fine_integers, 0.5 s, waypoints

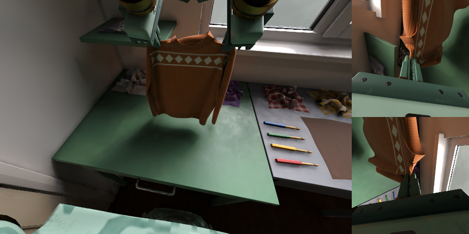R 553 -76 1126, 61 0 -79, 79 11 61, 3. L 551 116 1126, 61 -1 -79, -78 11 -61, 4. Base. Head 8 52. Camera 183 10 1268, 61 8 -79, 14 -99 0
55347,-7568,112606,17283,19305,5947,345,55121,11617,112615,-17234,19318,-5969,423,0,0,0,1380,9091

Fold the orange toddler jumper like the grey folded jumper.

61166,-9907,113562,16605,18107,7110,569,60955,9386,113539,-16556,18175,-7060,622,31,15,1,1385,9067
